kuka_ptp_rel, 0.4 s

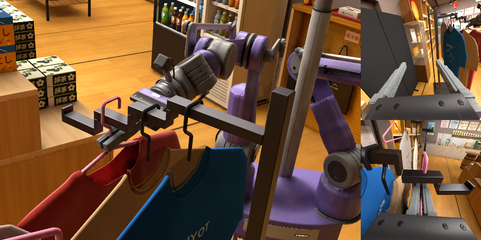R joints 17 2 73 130 -20 54, 598 -420 1385, 81 -52 -28, -54 -84 0, 5. L joints 43 -45 75 90 68 84, 339 190 1345, 91 -42 -7, -42 -90 -8, 80. Torso joints 329. Camera 1273 -231 1797, -88 -9 -46, -14 99 8

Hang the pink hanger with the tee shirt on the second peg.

R: PTP_REL {A1 -0.30, A2 -1.92, A3 3.07, A4 -0.56, A5 -0.23, A6 0.60}
R: GRIP(0.0)
